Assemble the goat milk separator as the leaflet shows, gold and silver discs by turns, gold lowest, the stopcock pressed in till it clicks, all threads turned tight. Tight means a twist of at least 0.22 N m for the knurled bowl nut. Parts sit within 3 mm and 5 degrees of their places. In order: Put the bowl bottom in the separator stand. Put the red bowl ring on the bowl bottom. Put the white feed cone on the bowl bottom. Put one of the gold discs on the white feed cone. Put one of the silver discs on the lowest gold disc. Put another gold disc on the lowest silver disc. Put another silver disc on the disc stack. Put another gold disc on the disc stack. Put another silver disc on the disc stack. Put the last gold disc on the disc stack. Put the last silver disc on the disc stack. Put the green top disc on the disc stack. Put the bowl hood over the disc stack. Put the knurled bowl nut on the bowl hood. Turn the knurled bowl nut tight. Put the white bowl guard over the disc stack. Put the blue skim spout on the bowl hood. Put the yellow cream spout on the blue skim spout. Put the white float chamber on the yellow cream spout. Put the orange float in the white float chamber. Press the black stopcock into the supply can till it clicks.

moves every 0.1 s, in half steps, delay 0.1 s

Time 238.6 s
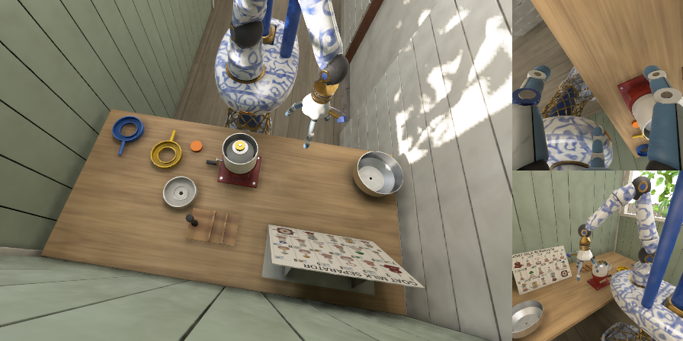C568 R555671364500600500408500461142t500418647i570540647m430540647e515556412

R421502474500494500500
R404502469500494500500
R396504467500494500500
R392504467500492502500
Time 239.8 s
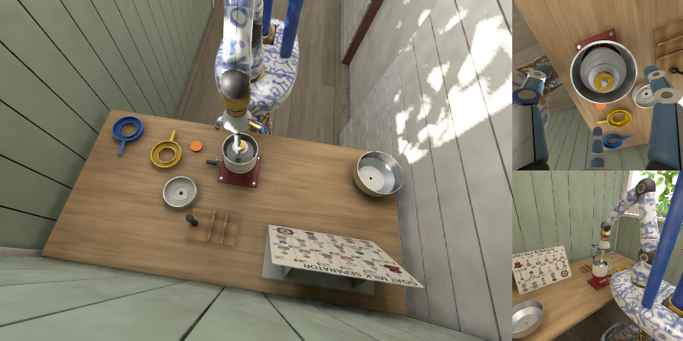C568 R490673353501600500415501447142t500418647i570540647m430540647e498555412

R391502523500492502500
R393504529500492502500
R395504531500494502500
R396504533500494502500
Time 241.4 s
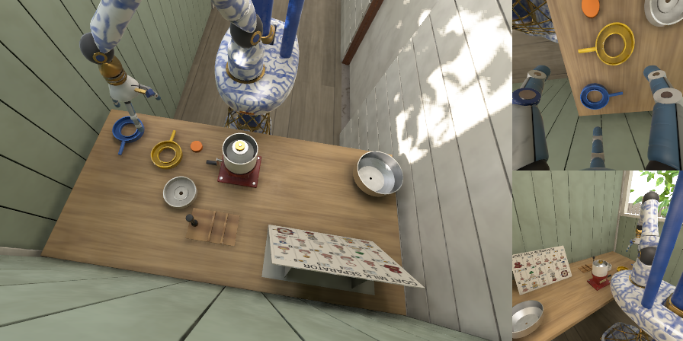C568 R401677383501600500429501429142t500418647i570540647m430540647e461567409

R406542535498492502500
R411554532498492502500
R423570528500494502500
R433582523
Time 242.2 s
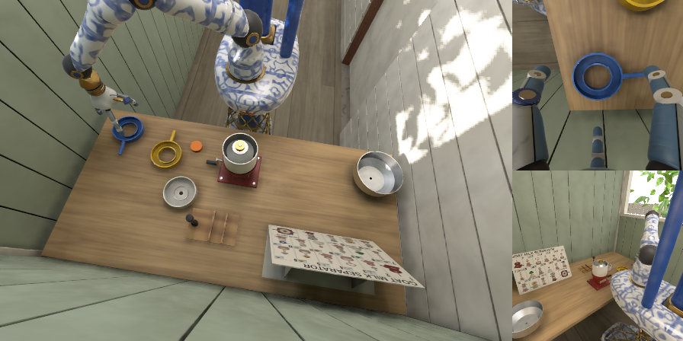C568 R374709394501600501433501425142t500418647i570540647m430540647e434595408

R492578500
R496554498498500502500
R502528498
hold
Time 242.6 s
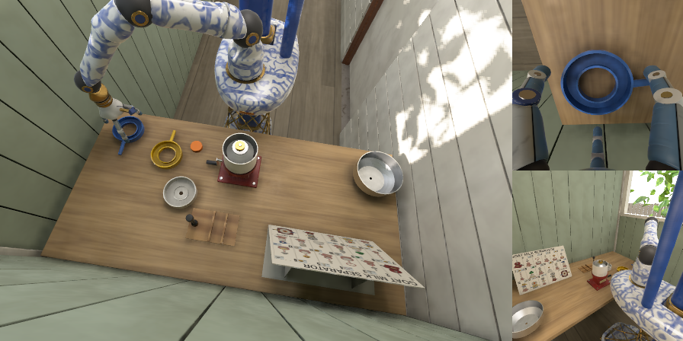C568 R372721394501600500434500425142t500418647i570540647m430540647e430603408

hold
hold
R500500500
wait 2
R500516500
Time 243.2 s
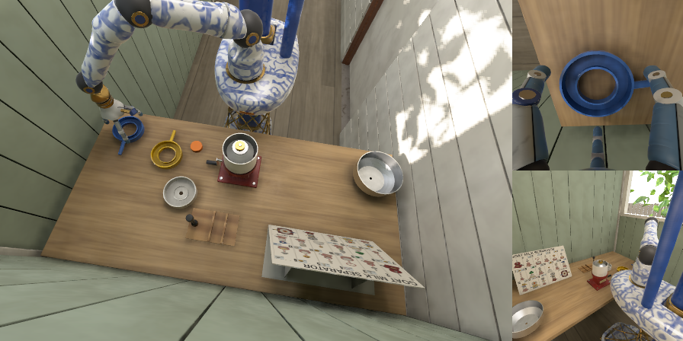C568 R373721394500600500434500425142t500418647i570540647m430540647e430603408

R500532502
R500538502
R500532500
R502518500
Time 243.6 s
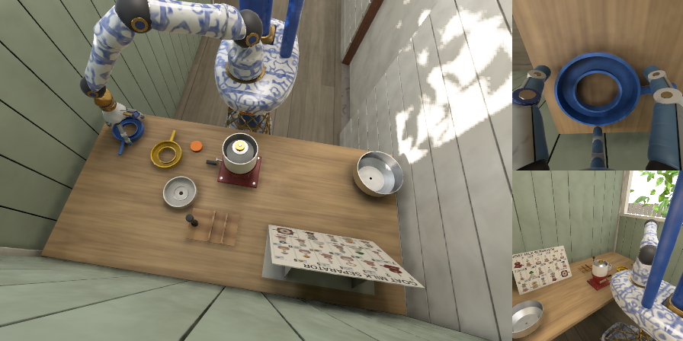C568 R372728394500600500434500425142t500418647i570540647m430540647e428608407

hold
R500500500
hold
Rt500503500i498499499m502499499
Rt500509500i494496499m506496499
Rt500512500i490495500m510494500
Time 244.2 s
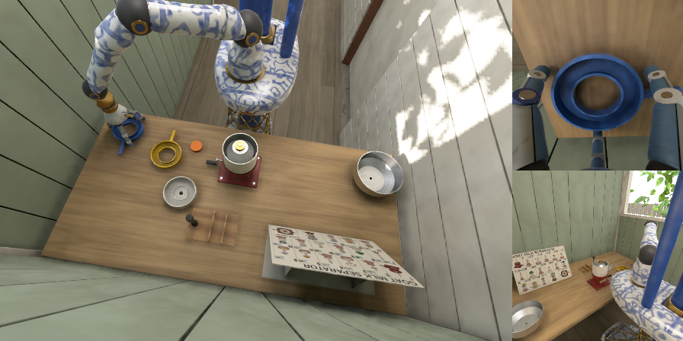C568 R373729394500600500434500425142t500420647i568539647m432540647e428608407

Rt500506501i497499501m503498501
Rt500509502i487493503m513493503
Rt500495500i497498500m503498500
Rt500504501i489494501m511494501
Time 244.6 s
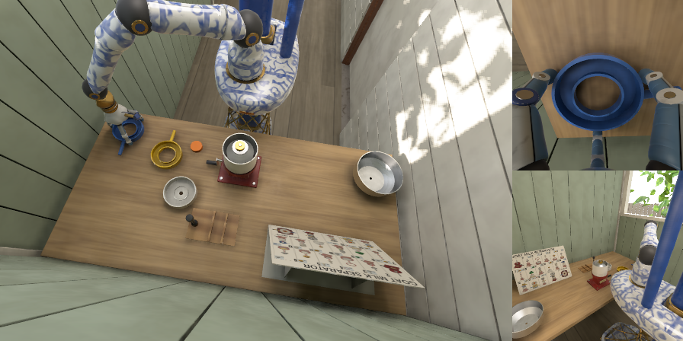C568 R373729394500600500434500425124t500430648i561535648m440535648e428608407

Rt500516502i477487501m523488501
Rt500527502i465481499m535481499
Rt500524502i466481499m533482499
Rt500521502i469483500m530483500
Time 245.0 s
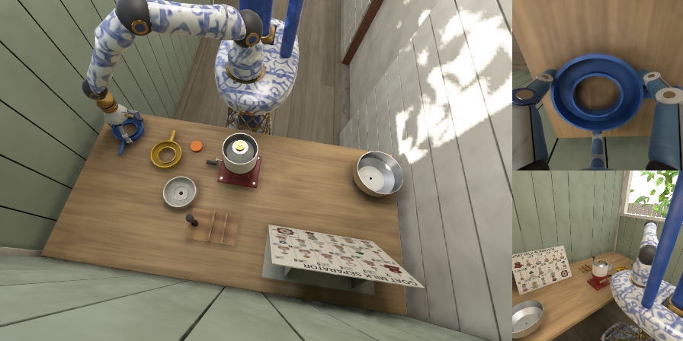C568 R373729394500600500434500425121t500430648i559534648m441533648e428608407

Rt500518502i472484501m527484501
Rt500517502i474486501m525486501
R500496500t500515502i477487501m523487501
R500476500t500514502i478488502m522488502
R506452498500498500500t500513502i479489502m521489502
R526430491500490500500m520489502
R549420484500480500500
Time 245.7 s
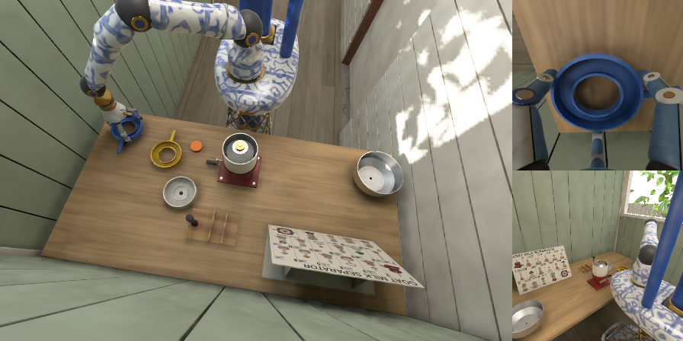C568 R374722394500600500435500424122t500430648i559534648m441533648e431600407

R571424474500472500500m521489501
R585434470500466500500i478488502m522489501
R593440467502464498500
R594440465502464498500
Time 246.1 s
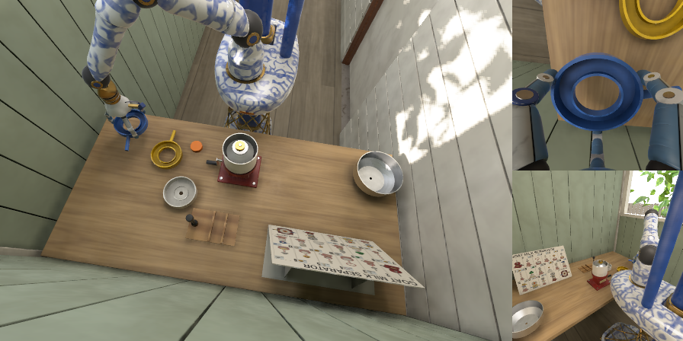C568 R389707388499600499452499412122t500430648i559534648m441534648e443583407

R594440465500464498500
R593440467500464498500
R593440467502464498500
R592440465502462498500
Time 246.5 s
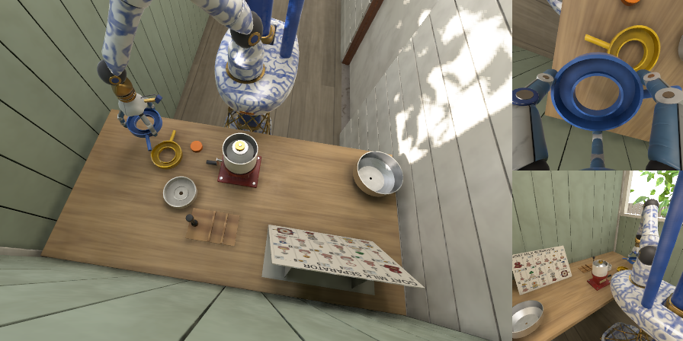C568 R408695381499600500476499403122t500429648i559534648m441534648e458570408

R594442465500462498500
R595440467500464498500
R595440467502464498500
R594442465502464498500
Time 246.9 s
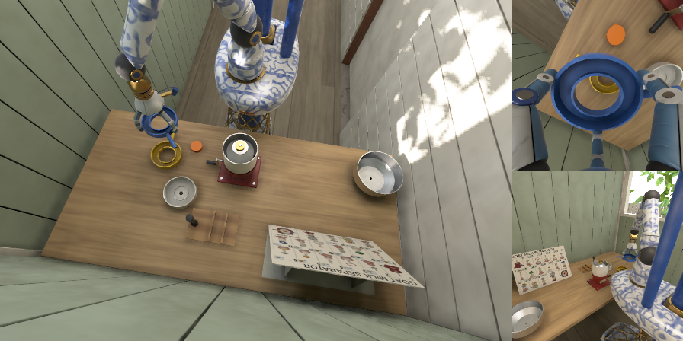C568 R428682374499600500503500400122t500429648i559534648m441534648e473560412

R596448463500462498500
R600456463500462496500
R604470463502464498500
R606484461502464498500
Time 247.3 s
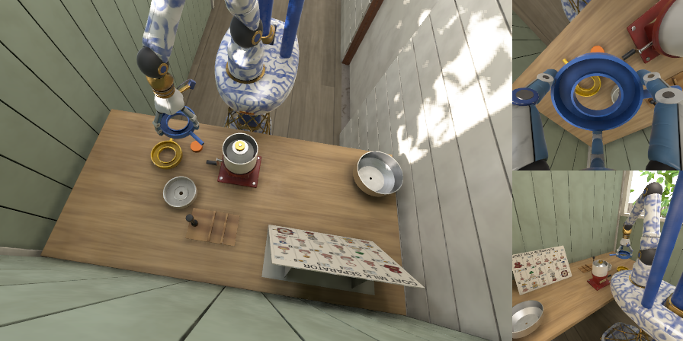C568 R448672366499600500529500404122t500429648i559534648m441534648e485555416

R608494459500464498500
R608500461500464498500
R608502461500464498500t500514502i477489501m522488501
R608502461500464498500
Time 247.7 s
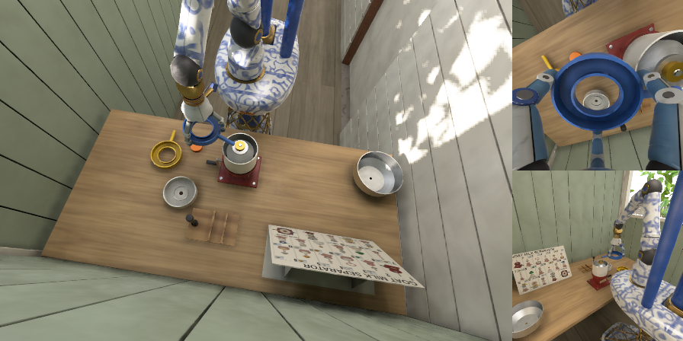C568 R471671358499600500553501415122t500429648i559534648m441534648e491555415

R606502463500464498500
R598502465500468498500
R577500472500478498500
R553500479
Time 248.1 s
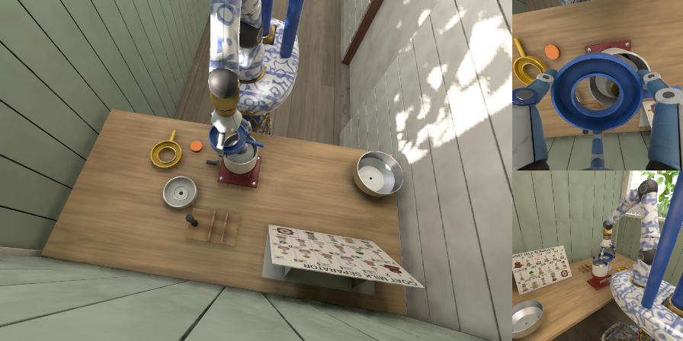C568 R492672350499600501572501430122t500430648i559534648m441533648e494555411

R527500489
hold
R500500500
hold
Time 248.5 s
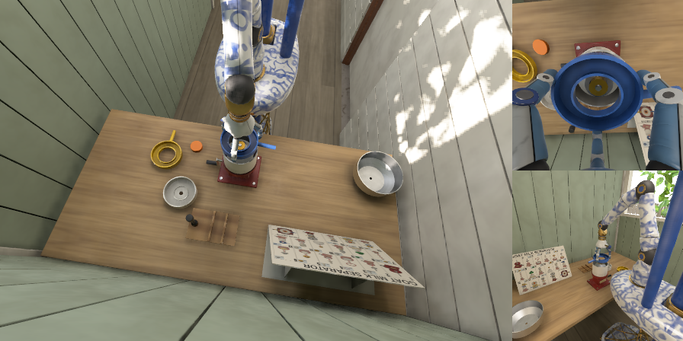C568 R497672348499600500573501432122t500430648i559534648m441533648e494556410

hold
R502510500t500513502m522489501
R504524500
R504536500
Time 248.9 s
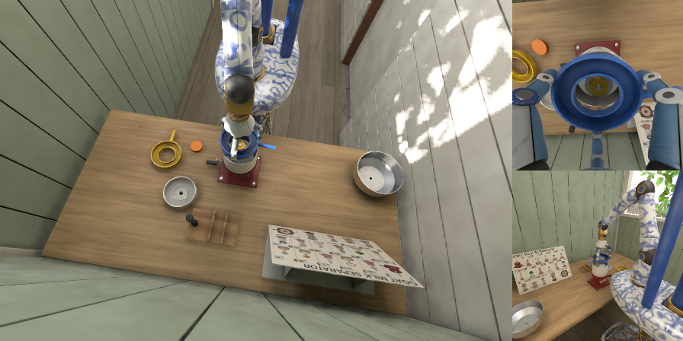C568 R498673349500600500573500432122t500429648i559534648m441533648e494556408

R502540500
R500534502
R500524500
R500512500
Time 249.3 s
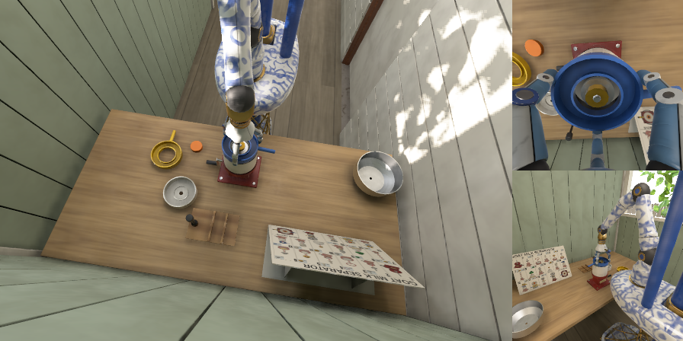C568 R498681349500600501573501432122t500430648i559534648m441533648e492559403

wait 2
R500502500t500510502i483492502m517492502
Rt500503501i494497501m506497501
Rt500499500i501500500m499500500
Rt500499500i501501500m499501500
Rt500499500i501501500m499501500
Rt500498500i502501500m498501500
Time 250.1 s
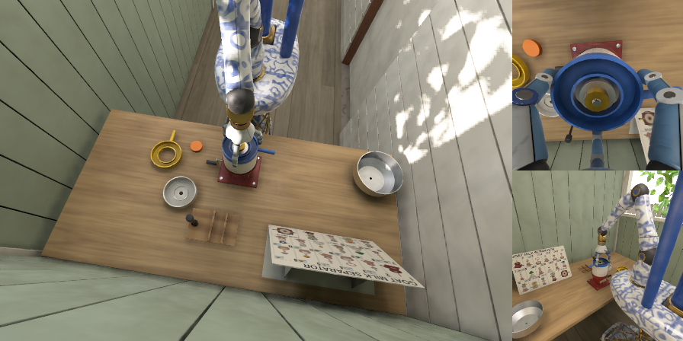C568 R498682349500600500573500432127t500427648i561535647m439535647e492559402

Rt500494499i505503500m495503500
Rt500492500i508505500m492505500
Rt500493499
Rm496503499
Ri501501499
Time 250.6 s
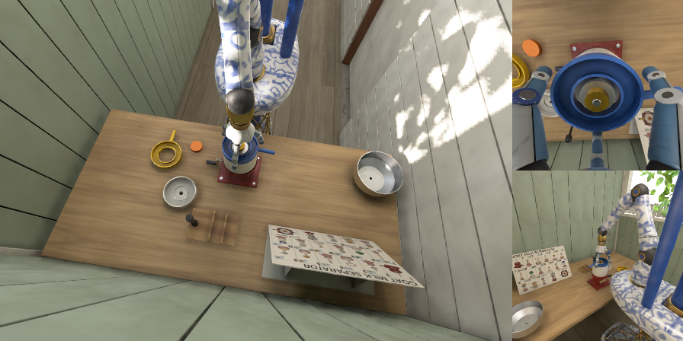C568 R498682349500600500573500432142t500419647i570540647m430540647e492559402

hold
R500496500
R498472500i501500500
R494446500500502500500
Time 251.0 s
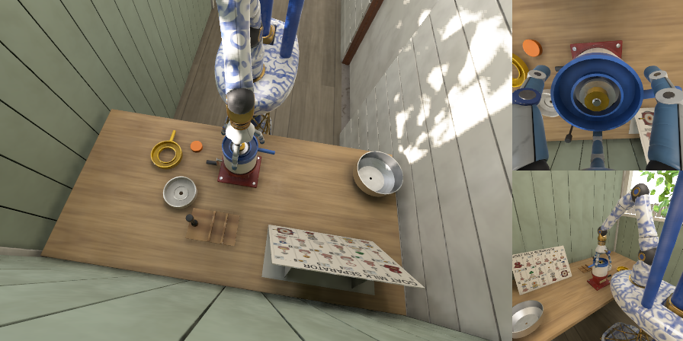C568 R498680348500600500573500432142t500418646i570541646m430540647e493558404

R476436505500514500500
R454444510500524500500
R432466511500532500500
R420486512500538500500
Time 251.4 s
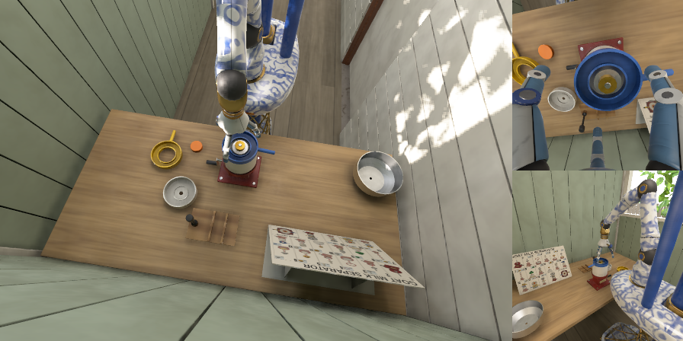C568 R489669350500600500562500421142t500418646i571541647m430541647e494555413

R415498514500540500500
R415500516500538500500
R415500516502538500500
R415500514502538500500
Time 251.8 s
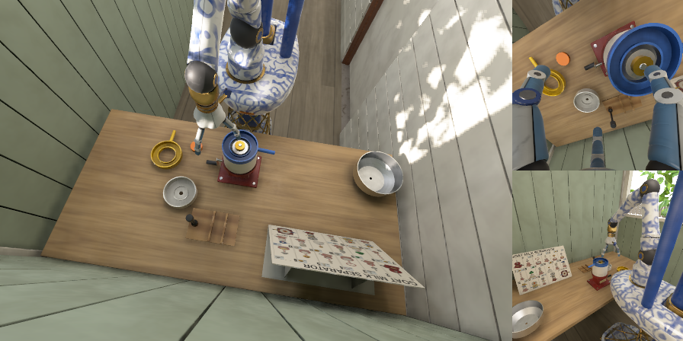C568 R471668353501600500537500407142t500418646i571541647m430541647e490555414

R415500514500538502500
R417500516500540502500
R417500514500538502500
R417500514500538502500
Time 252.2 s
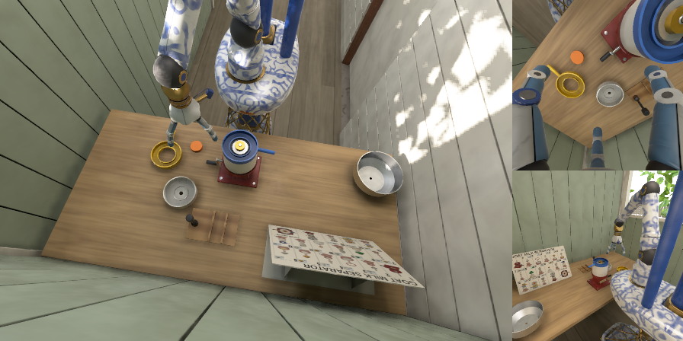C568 R453668357501600500509500400142t500418646i571541647m430541647e485556413

R415500514500538502500e466510494
R415500516500538502500
R417502516500538500500
R419506514500540500500
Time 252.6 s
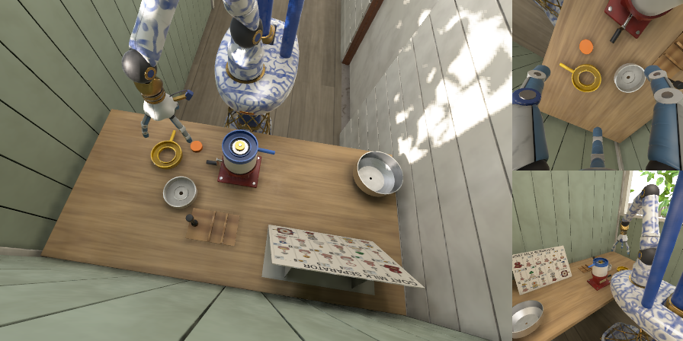C568 R435668360501600500481500402142t500418646i571541647m430541647e477559411

R421518514500540502500
R426534512500538502500
R444556509500538502500
R464574506500536502500
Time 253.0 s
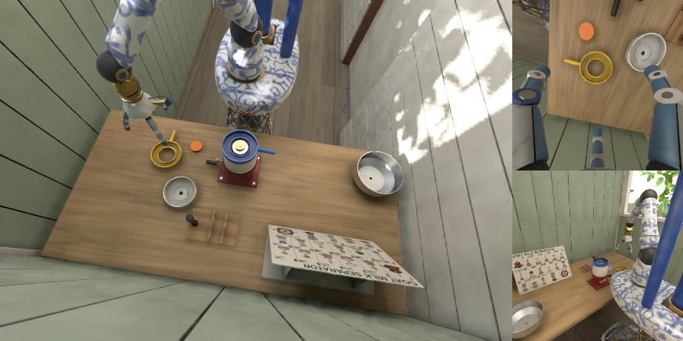C568 R420675362501600500454501411142t500418646i571541647m430541646e468564406

R484590503500522502500
R496602502
R502610500498502502500
R502614500
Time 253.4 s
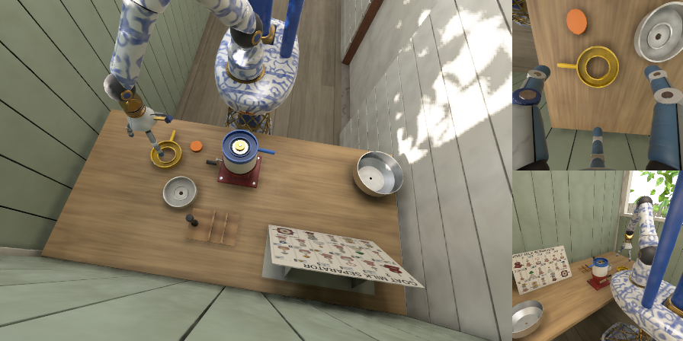C568 R418696363500600500445501417142t500418647i571541647m430541646e460573398

R502612500
R502604500
R504582498
R504556498
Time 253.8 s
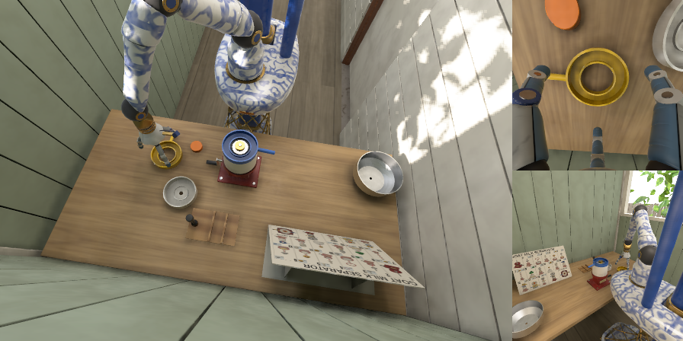C568 R418718363500600500444500417142t500418646i571541647m430541647e451586390

R502528500
R500510500
hold
hold
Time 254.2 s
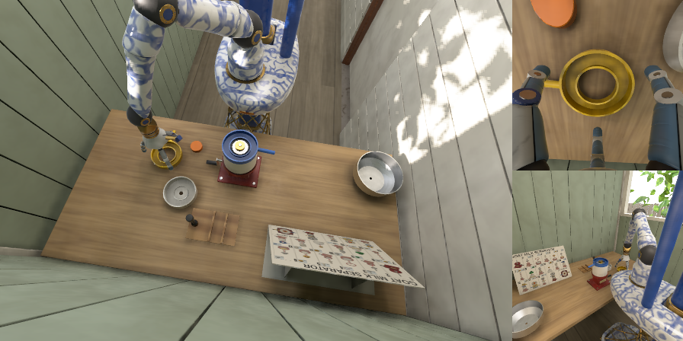C568 R418721363500600500445500417142t500418646i571541647m430541647e450589389

hold
R502516502
R504532502
R502536500
R502532500
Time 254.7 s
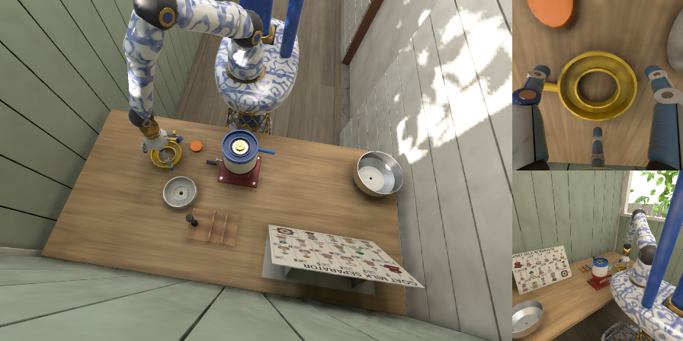C568 R419726363500600500445500417142t500418646i571541647m430541647e448592388

R500520500
hold
hold
hold
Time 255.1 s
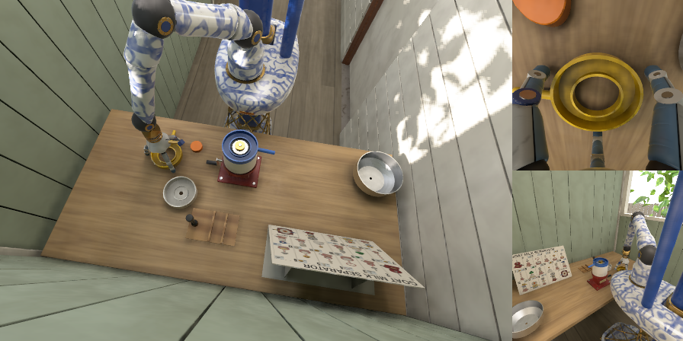C568 R419729363500600500445500417142t500418646i571541647m430541647e447594387

Rt500506500i495497500m505497500
Rt500512500i490495500m510494500
Rt500512500i490494500m510494500
Rt500503501i498499501m503498501
Rt500508502i488493503m512493503
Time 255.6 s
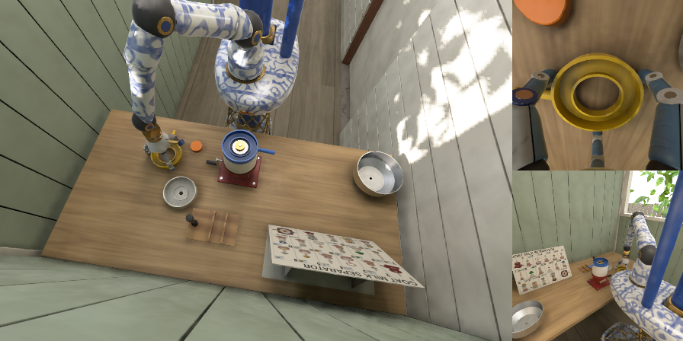C568 R419729363500600500445500417126t500429647i562536647m439535647e447594387

Rt500518503i475485503m526485503
Rt500527501i465480499m535480499
hold
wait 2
Rt500523501i469482499m532482499
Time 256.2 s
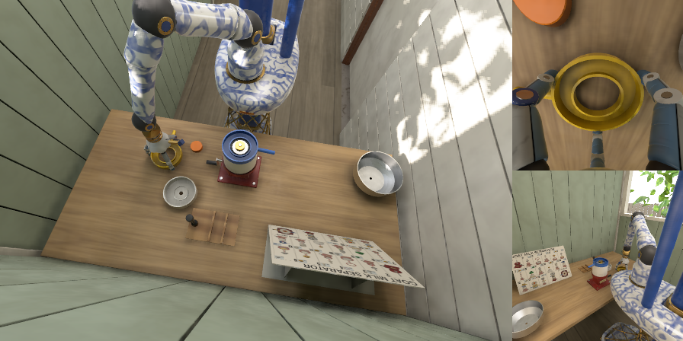C568 R419729363500600500445500417121t500431648i559534648m441534648e447594387

Rt500521501i471483500m530483500
Rt500520501i473484500m528484500
R500486500t500518502i475485501m526485501
R502464500i476486501m525485501
R506440500500494500500t500517502m524486501
R514422497500484500500i477487501m523486501
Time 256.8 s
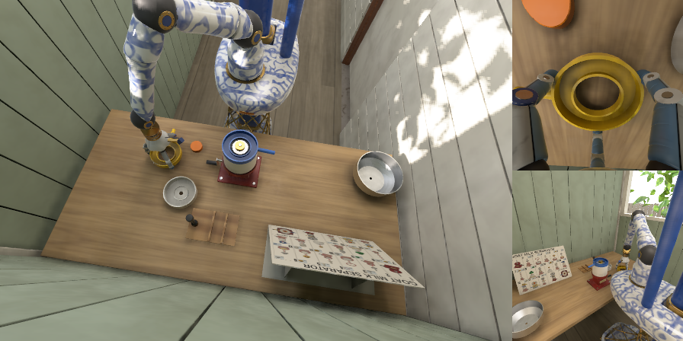C568 R419722363499600500446499416121t500430648i559534648m441534648e450589389

R526414497502474498500
R534414494502466498500
R540418492500462500500
R542420492500462500500i478487501m522487501
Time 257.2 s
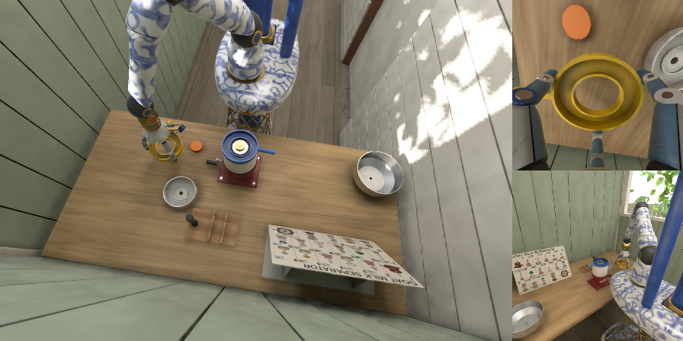C568 R426704362500600499467499406121t500430648i559534648m441534648e459575396

R544420492502462498500
R544420492502462498500
R542422492500462498500t500517501
R544422494500460500500
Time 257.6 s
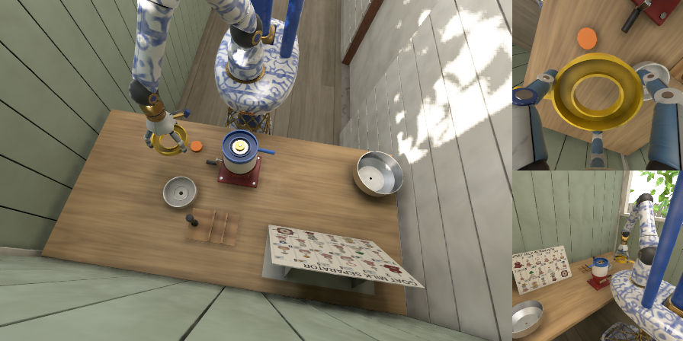C568 R435688360500600500494500400122t500430648i559534648m441534648e469565404

R548424492500460500500
R558430489502462498500
R565446487502462498500
R575464484502462498500t500516502i479488502m521487501
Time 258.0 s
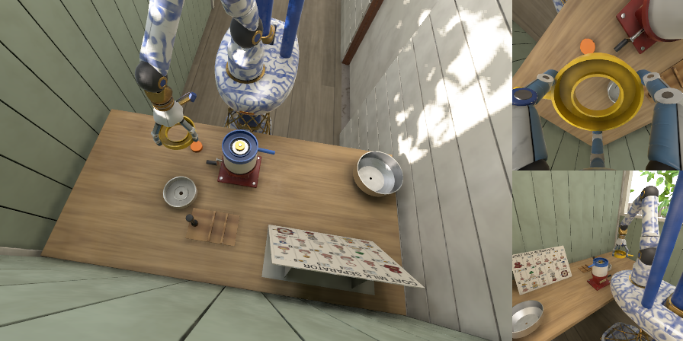C568 R447674358499600500522500402121t500431647i559534648m441534648e479558411

R585478484500462498500
R587490484500462498500
R589500484500460500500
R589502484500460500500
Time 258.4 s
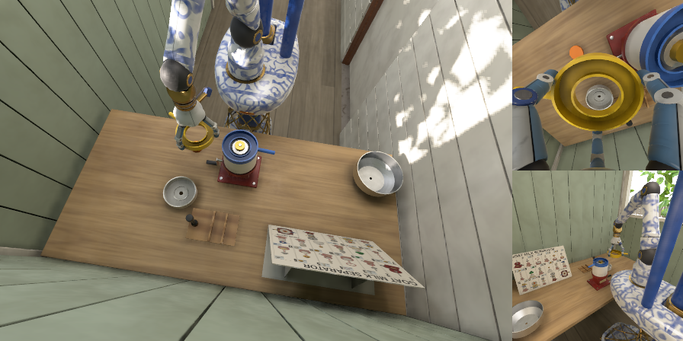C568 R465671355499600500549500413122t500430647i559534648m441534648e486556413

R589500484500462498500
R589500486500462498500
R587502484500462498500
R589502484500462498500
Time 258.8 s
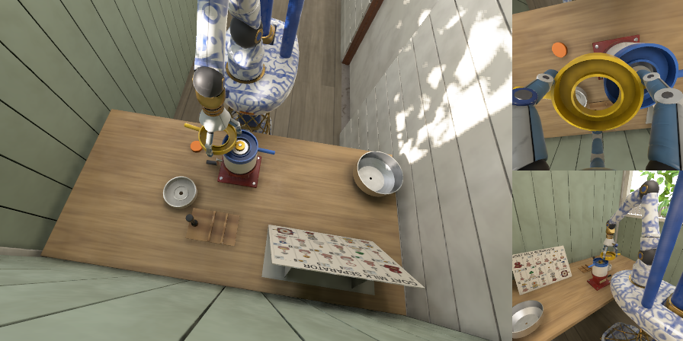C568 R484671351500600500571500430122t500430647i559534648m441534648e491555412

R579500486500470498500
R562500489500482500500
R538500494500492500500
R518500497
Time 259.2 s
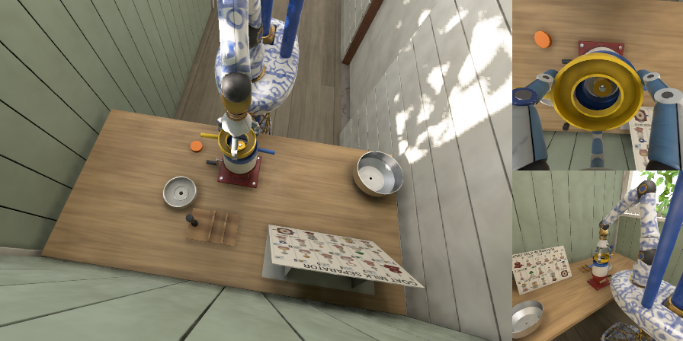C568 R497672349499600500581500442122t500430647i559534648m441534648e493556410

hold
hold
hold
hold
R500510500
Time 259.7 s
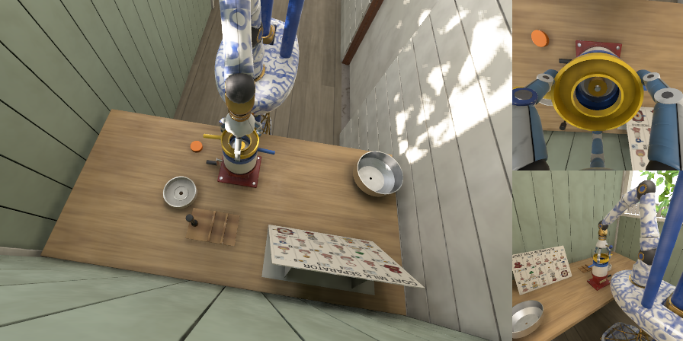C568 R498672349500600500581500442122t500430647i559534648m441534648e493556410

R500520498
R500524498
R500518500
R500510502
